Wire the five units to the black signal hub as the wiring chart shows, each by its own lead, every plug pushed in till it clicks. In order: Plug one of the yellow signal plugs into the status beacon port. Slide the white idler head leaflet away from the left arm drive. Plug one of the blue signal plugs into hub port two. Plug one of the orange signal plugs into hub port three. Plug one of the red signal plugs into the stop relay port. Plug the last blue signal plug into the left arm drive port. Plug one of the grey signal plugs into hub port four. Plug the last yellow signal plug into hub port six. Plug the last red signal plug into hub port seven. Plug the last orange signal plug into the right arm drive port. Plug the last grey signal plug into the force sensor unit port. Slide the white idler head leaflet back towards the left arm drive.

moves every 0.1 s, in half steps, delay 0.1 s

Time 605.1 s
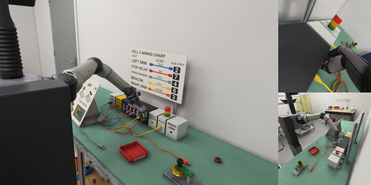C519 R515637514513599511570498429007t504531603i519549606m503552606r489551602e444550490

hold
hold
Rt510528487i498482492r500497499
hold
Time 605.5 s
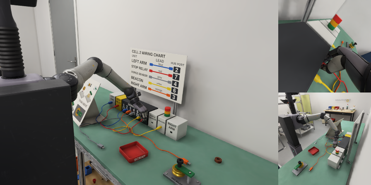C519 R515637514513599510570498428007t505531603i517549606m503552606r489551602e444549490

R503504507
hold
hold
R500502502
R498500500
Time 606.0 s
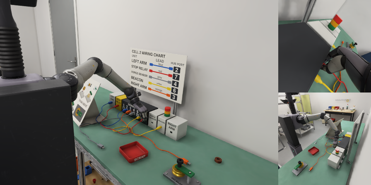C519 R515637514513599511570498428007t504530603i514549606m503551606r489551602e444550490

hold
hold
Ri502481492
hold
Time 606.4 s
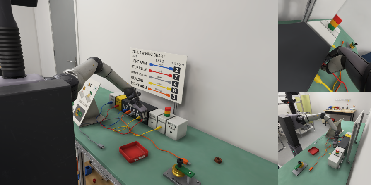C519 R515637514513599511570498429007t504530603i514549606m503551606r489550602e443549490

hold
Rt509528486i496485493
R500500500500500500500
hold
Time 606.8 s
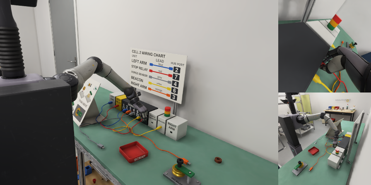C519 R515636514513598511570498429006t505531603i518547606m503551606r489550601e443549490

Rt509522491i500487495m500492496r501499500
Rt508517494i502490496m500493497
R500498498t507511497i502493498m500495498r501500500
Rt506507499i500496499m500497499
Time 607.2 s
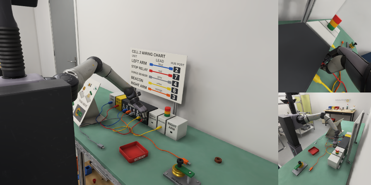C519 R515636514514599511570498428006t505530603i518547605m503551606r490550602e443549490

hold
Rr499500500
Rt504508498
Rt502504499i500498499m500499499r500501500
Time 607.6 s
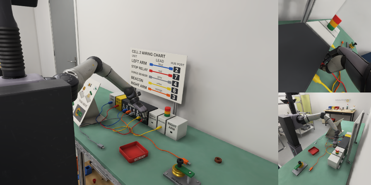C519 R515636514513599511570498429007t507529604i518548606m503551606r490551602e443548490

Rt499500500i501500500m500501500r501500500
Rt500498500i500502500m500502500r501502500
Rt500497500i500503500m500503500r500503500
Rt501496500i500504500m500504500r500505500
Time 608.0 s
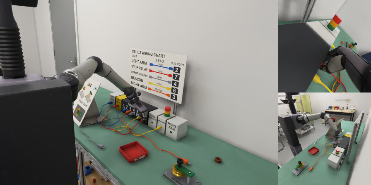C519 R515636514513599511570498429010t506528604i518549606m503552606r490552602e443548490

Rt502494500i500507500m500504500r500505500
Rt504496500m500502499r500502500
R498498498t505498500i499503499
Rt504500500
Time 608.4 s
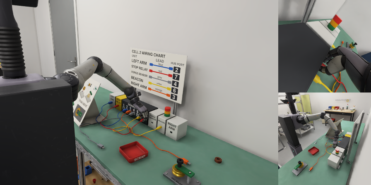C519 R515636514513599511570498428020t508523604i518555606m503556606r490556602e443548490

Rm501499500
hold
hold
R496504499498498502500t501500500
R493508497497498505500
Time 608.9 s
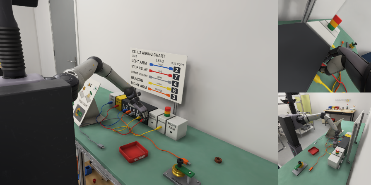C519 R515637514513599511570498429020t512523604i517556605m504555605r490556602e443548490

R491510496495498507500
R491508496495498507500
R493506497497498507500
hold
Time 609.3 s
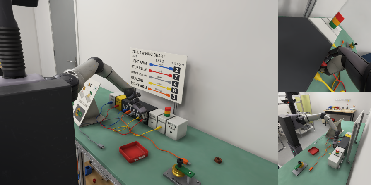C519 R513639514509599508571499430020t513523604i517556605m504555605r490556602e444549490

hold
R498498498
hold
Rt500504501i500498501m500496500r500497500
Ri500497501m500495500r500496500
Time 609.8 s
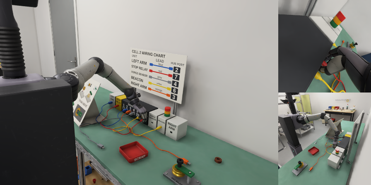C519 R513639514508599508571500430019t513523604i517555605m504555606r490555602e445549489

Rt500505500i500496500m500494500r500496500
Rt500507500i500494500m500499500r500496500
Rt500507499i500494499r500496500
Rt500505499i500498499m500497499r500494500
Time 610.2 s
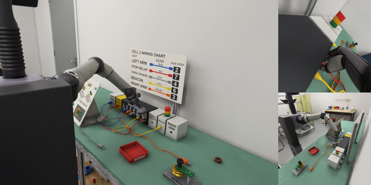C519 R513639514508599508571500430012t513527605i517552606m504552606r490551602e445549489

Rt501510496i500494498m500494498
Rt502516494i500491496m500492497
Rt502518493i500490496r500498499
Ri499489496m500493497
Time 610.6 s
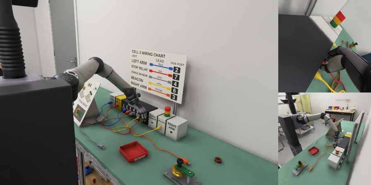C519 R513639514508599508571500430009t513529605i518551605m503550605r490546602e445549489

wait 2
Ri500490497
hold
R499496496
hold
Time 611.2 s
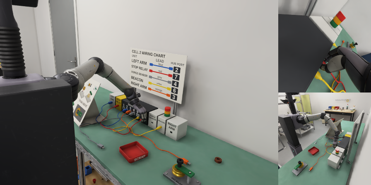C519 R513639514508599508571500430009t513529605i517551605m503549605r490546602e445549489

hold
R500496498
hold
hold
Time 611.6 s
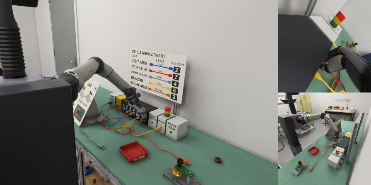C519 R513639514508599508571500430009t513529605i517551605m503549605r490546602e445549489

R500496498500500498500t502525489i500486495m501492497
R502492502t503529486i499484493m501491496r500498499
R505492503i499483493
R507492507
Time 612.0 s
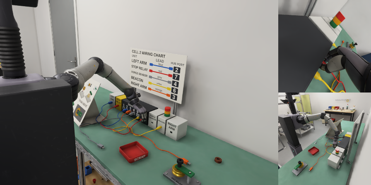C519 R513638514508599507571499430008t512530604i517551605m504549605r490546601e445549489

R507494507m500490496
R510494510
R510494512
R511496514
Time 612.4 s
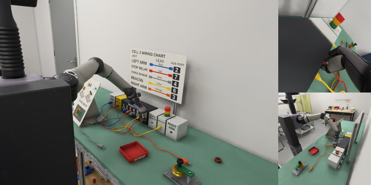C519 R514638514508599507571499429008t510530604i517551605m503549606r489546601e446550489

R513496516t508528486
R515496517t507528486
R516496519
R502502502500500500500
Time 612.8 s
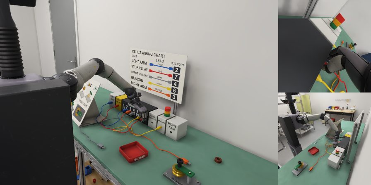C519 R514638514508599506571499429008t508530604i517551605m502550606r489547602e447551489

hold
hold
hold
hold
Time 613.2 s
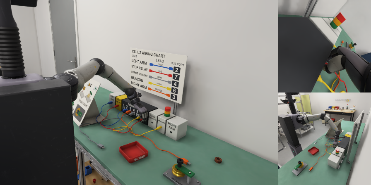C519 R514638514508600506570499429007t508531604i517550605m503549606r489548602e446551489

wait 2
R505498505
R508498509504498499500
R508498511
R510498512
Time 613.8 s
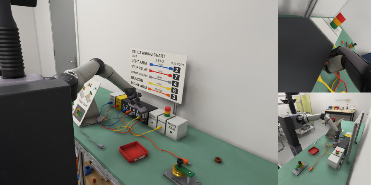C519 R514638514508599507571499429007t508531603i517550605m503550606r489548602e447551489

R511498516
R514498518502498498500
R516498519
R516498521
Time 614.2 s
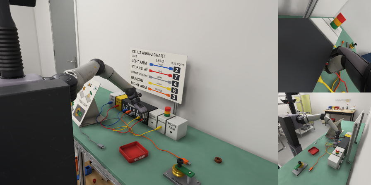C519 R515638514508599507570499429007t506531603i517550605m503550606r489549602e447551489

R516498521
R502502502500500500500
hold
R500502498
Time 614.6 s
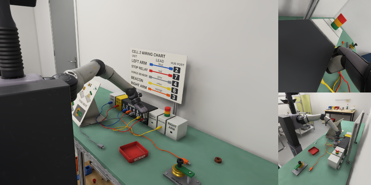C519 R515639515508599506570499429004t505532603i517549605m503547605r489548602e447552489

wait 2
Rt509524489m501494497
hold
R500496500t506516494i500490496m500496498r500498499
R498496498t501504499i500498499m500499499r500499500
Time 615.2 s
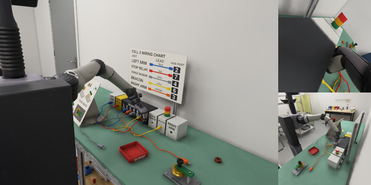C519 R515639515508600506570499429002t506533602i517549605m503546605r489547602e447552489

R498498498t500499500i500501500m500501500r500501500
Rt500499500m500501500
R498498498r500501500
hold
